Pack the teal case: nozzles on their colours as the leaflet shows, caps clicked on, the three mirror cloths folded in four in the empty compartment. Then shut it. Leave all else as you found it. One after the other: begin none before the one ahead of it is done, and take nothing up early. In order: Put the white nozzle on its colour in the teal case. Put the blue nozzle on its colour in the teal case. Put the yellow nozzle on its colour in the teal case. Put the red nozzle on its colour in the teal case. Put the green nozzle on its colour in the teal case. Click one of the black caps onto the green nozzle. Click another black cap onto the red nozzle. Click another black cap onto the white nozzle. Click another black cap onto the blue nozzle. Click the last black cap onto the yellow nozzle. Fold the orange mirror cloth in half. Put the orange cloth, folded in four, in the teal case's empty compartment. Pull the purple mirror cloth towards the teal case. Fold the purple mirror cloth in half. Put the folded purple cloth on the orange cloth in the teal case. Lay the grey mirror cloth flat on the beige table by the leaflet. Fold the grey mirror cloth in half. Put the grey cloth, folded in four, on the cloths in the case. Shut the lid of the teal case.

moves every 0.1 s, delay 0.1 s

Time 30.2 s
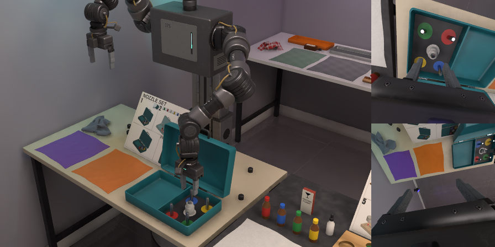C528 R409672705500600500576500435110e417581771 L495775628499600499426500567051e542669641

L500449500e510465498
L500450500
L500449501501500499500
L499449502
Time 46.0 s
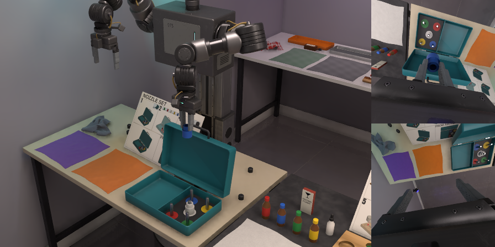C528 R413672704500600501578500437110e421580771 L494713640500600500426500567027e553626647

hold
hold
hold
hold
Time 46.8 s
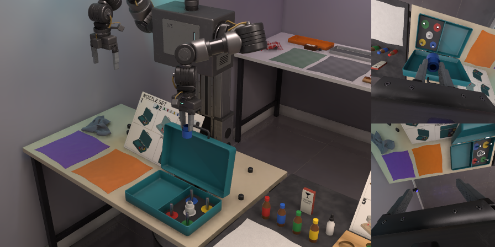C528 R413672703500600500578500437110e420580770 L494713640500600500425500566027e553626646

hold
hold
L499508500
L499518500
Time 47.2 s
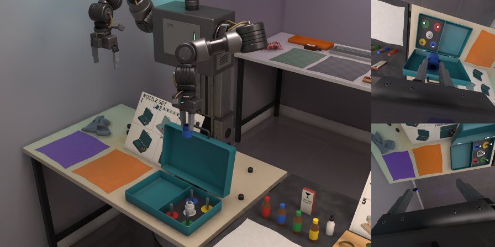C528 R413672703500600500578500437110e420580770 L495713640500600500425500566027e553626646

L499526501
L498531501
L498536502
L499539502500501500500
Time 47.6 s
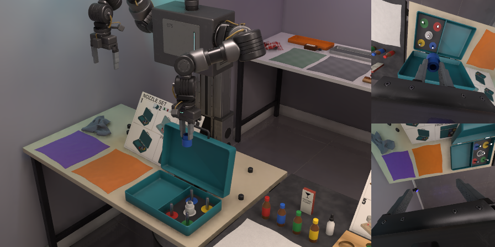C528 R413672703500600500578500437110e420580770 L494725640500600500425500566027e551633644

L499540502
L500539503e494523496
L501538504e495521497
L503538504e495522498
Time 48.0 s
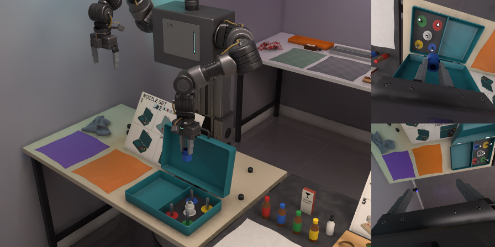C528 R413672703500600500578500437110e420580770 L494744642501600500426500567027e547645642

L503534505
L504528505
L503520503
L502515502
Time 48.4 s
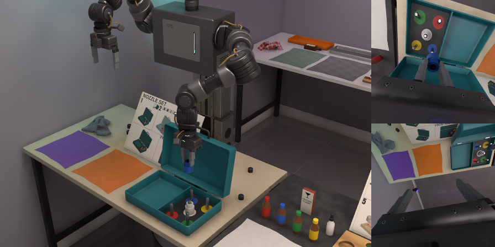C528 R413672703500600500578500437110e420581770 L495756643500600500426500567027e546652642

L501508502
hold
hold
hold
hold
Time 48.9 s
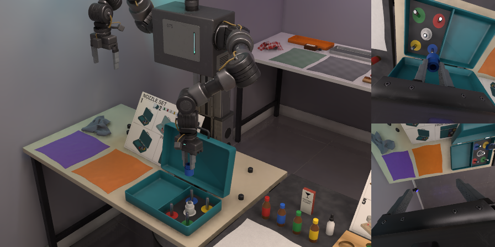C528 R413672703500600500578500437110e420581770 L496759644500600500426500567027e546655642

L501506501
L502514503
L504523505
L505528506
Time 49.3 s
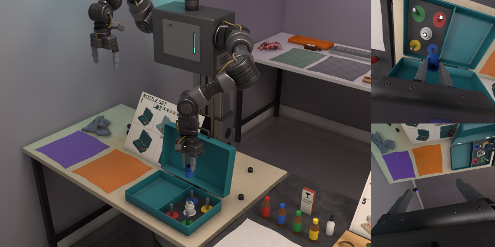C528 R413672703500600500578500437110e420581770 L496765645500600500426500567027e545659642

L504531505
L503531504e500526502
L502524502e502524503
L501514501e501513502
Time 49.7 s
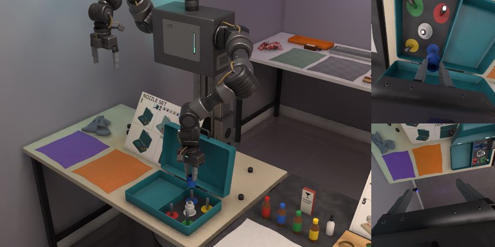C528 R413672703500600500578500437110e420580770 L498777646500600500426500567027e545669642

L500506500
hold
L500499500
hold
L500500500
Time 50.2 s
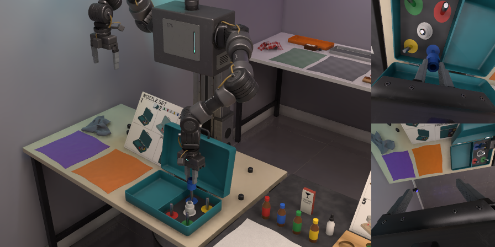C528 R413672703500600500578500437110e420580770 L498779646500600500426500567027e545670643

L500502500
L500504500
L500505500
L500506500
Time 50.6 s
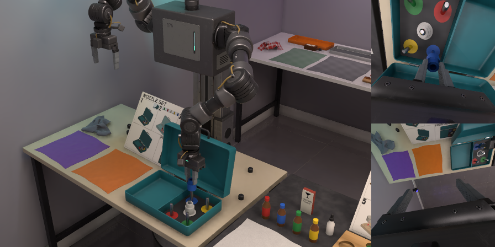C528 R413672703500600500578500437110e420580770 L498780646500600500426500567027e545671643

L500506501
L500506501
L500505500
L500505500
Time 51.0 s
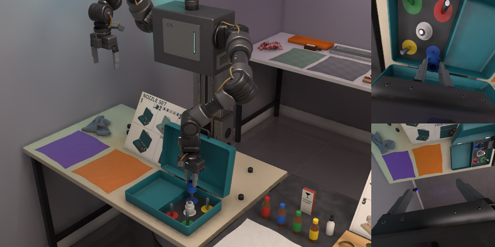C528 R413672703500600500578500437110e420580770 L498783646500600500426500567027e544672643

L500505500
L500506501
L500506501
L500505500
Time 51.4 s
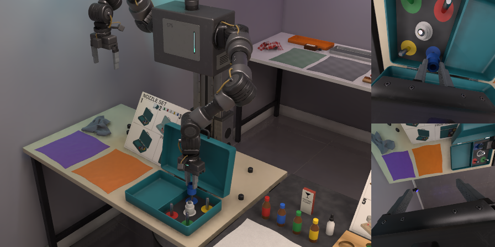C528 R413672703500600500578500437110e420580770 L498785646500600500426500567027e543674644

L500505500
L500506500
L500506501
L500505501
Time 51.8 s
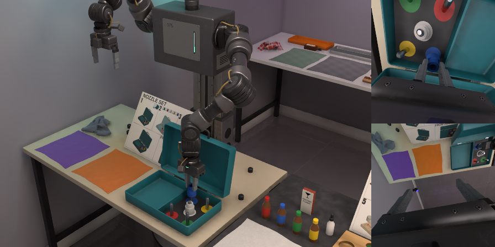C528 R413672703500600500578500437110e420580770 L498788646500600500426500567027e543676644

L500505500
L500506500
L500506500
L500505500
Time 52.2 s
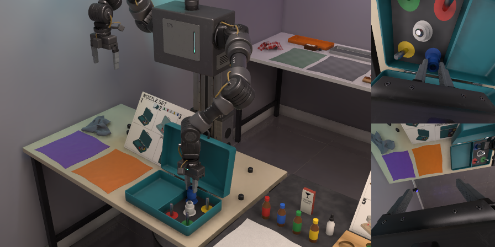C528 R413672703500600500578500437110e420580770 L498790646500600500426500567027e542678644

L500505500
L500505501
L500505501
L500506500
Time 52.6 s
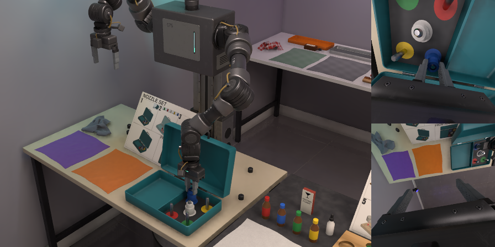C528 R413672703500600500578500437110e420580770 L498793646500600500426500567027e542679645

L500506500
L500505500
L500505500
L500505501
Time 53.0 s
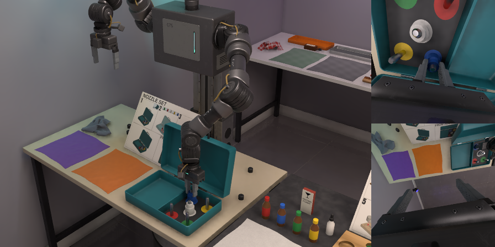C528 R413672703500600500578500437110e420580770 L498795646500600500426500567027e541681645

L500503501
L500500500
hold
L500500500
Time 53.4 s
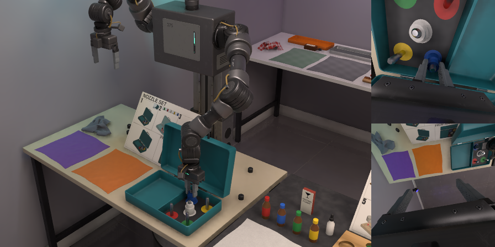C528 R413672703500600500578500437110e420580770 L498795646500600500426500567027e541682646

hold
hold
hold
L500500501500500500511
hold
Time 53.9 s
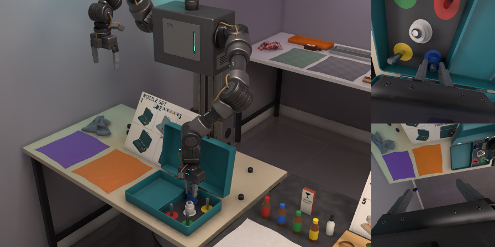C528 R413672703500600500578500437110e420580770 L498795646500600500426500567027e541682646

hold
hold
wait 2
L500489500
L500478499
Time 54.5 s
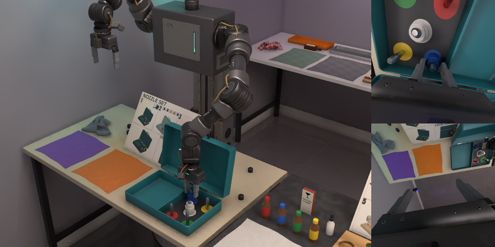C528 R413672703500600500578500437110e420580770 L498796646500600500426500567038e541682646

L500468499
L500462499500500500512
L499456498
L497453497
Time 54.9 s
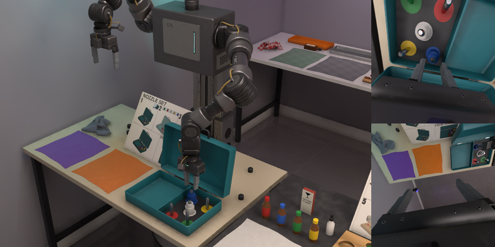C528 R413672703500600500578500437110e420580770 L498783646500600500426500567038e545673643

L496452496
L495452494e502468497
L495452494e502466498
L495452495
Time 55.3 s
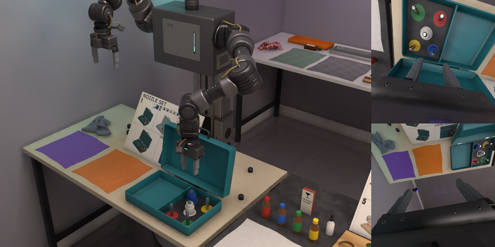C528 R413672703500600500578500437110e420580770 L496762644499600500426500567050e548660642

L494452495
L494453496
L491454502
L488456510e490465505
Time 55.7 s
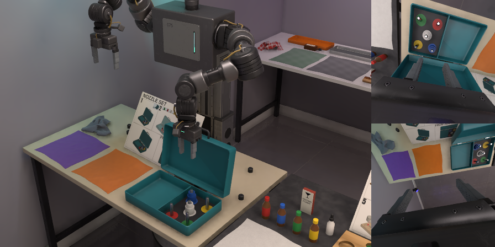C528 R413672703500600500578500437110e420580769 L494742642500600500426500567050e549647642

L483463521500501499500e483465506
L479471531500502500500e479473506
L477481538
L477488540501502500500
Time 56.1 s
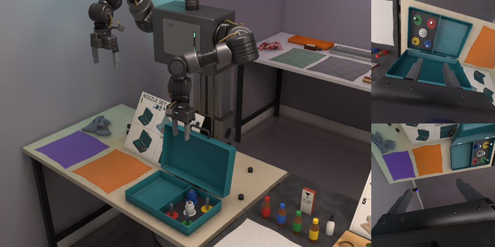C528 R413672703500600500578500437110e420580770 L487726651500600499427500568050e544634644

L477492542e466483509
L477493542500501500500e463480512
L477492543500502500500e464486512
L478492542e465492512
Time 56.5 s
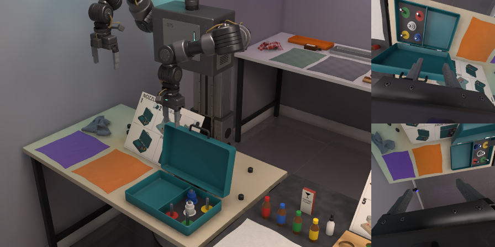C528 R413672703500600500578500437110e420580769 L478722668500600499428500570050e530627648

L480493538
L483495531500501500500
L487496523
L492497516501501500500
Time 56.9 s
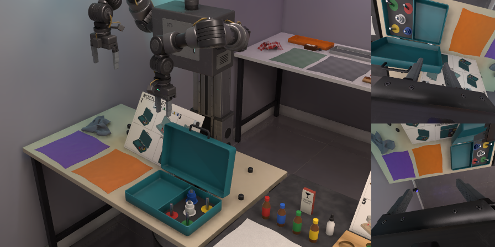C528 R413672703500600500578500437110e420580769 L470719685500600499429501571050e516624654

L496498509
hold
hold
hold
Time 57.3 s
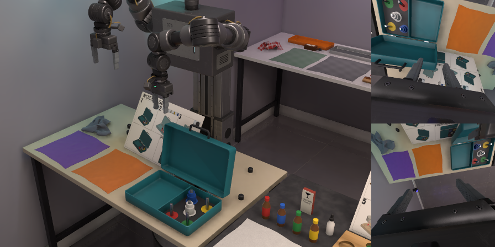C528 R413672703500600500578500437110e420580769 L468718689500600500430500571050e512624656

B498500498
B493500490
B486500479
L500499503 B478501468
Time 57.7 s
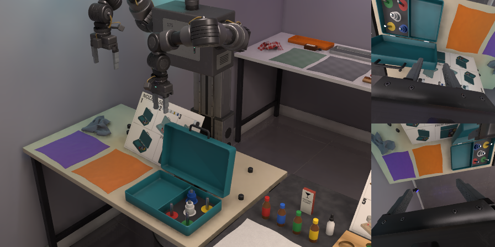C528 R413672704500600500577500436110e420580771 L467718690500600500431500572050e512624657

R501498506 B471501458
B465502450
B459502442
R500499501 B454503435
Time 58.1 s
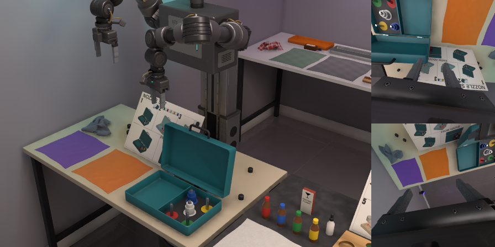C528 R411672726500600500569500428110e426580791 L464718705500600500440500580050e504624666

L501499500 B450503429
R502499501 L501499501 B447504426
B444504422
R502499502 B443504421
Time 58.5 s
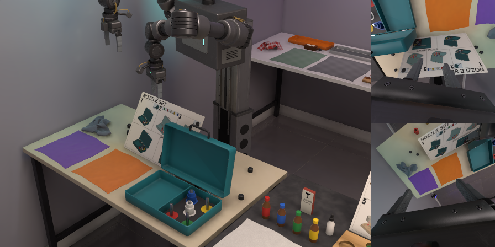C528 R415672764500600500553500415110e444580824 L462718733500600500458500591050e493624686

B443504421
B444504422
B447504426
B450504431
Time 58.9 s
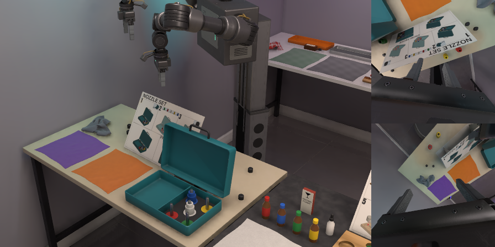C528 R429672807500600500530500405110e471580857 L467718764500600500481500598050e486624711

B453503437
B459503446
B464502451
R499500498 B471502461
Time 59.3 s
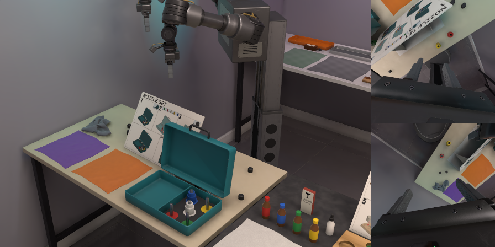C528 R451671840500600500509500400110e506580882 L479718790500600500503500600050e485624736

L498501498 B477501470
L498501498 B485501480
R497501497 B492501490
L498501497
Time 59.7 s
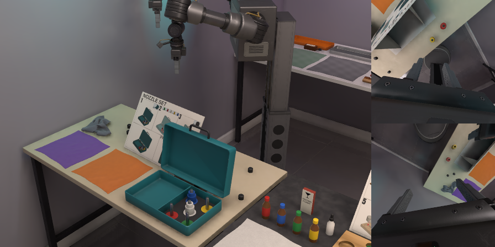C528 R461671850500600500501500400110e516580887 L485717799500600500511500599050e487624743

hold
R499501499
hold
hold
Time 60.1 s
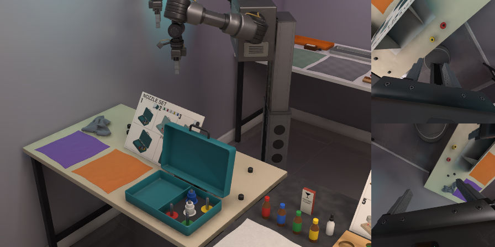C528 R461672850500600500501500400110e517580887 L485718798500600500511500599050e487624743

hold
hold
hold
L499502499 B500500500
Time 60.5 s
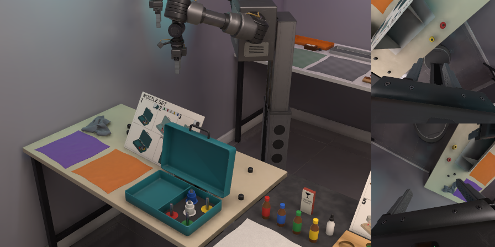C528 R461672850500600500500500400110e517580887 L485718799500600500511500599050e487624743

L499509500
L500518500
L499528500
L498535499
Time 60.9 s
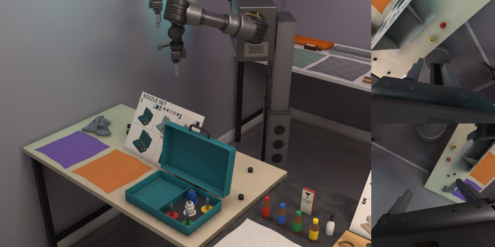C528 R461672850500600500500500400110e517580887 L485722799500600500511500599050e486627743

L498540499
L498542499
L498543499e494532506
L498544499500501501500
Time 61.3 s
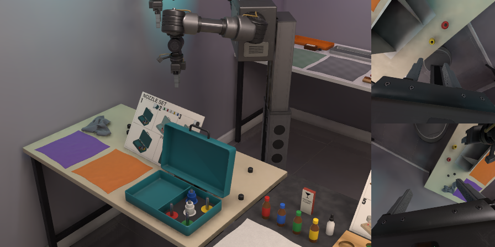C528 R461672850500600500500500400110e517580887 L484738798500600500511500599050e482641745

L498544499
L498542499
L498544498
L497543498
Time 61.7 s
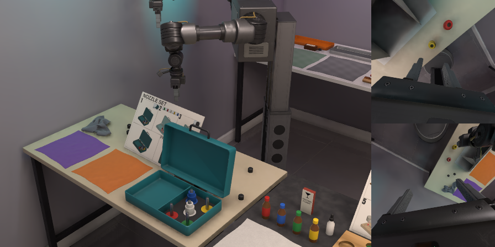C528 R461672850500600500500500400110e517581887 L483757798500600500512500599050e480655747

L497543498e502532503
L498543497e503530504
L498538497e503525504
L498532497e504524501
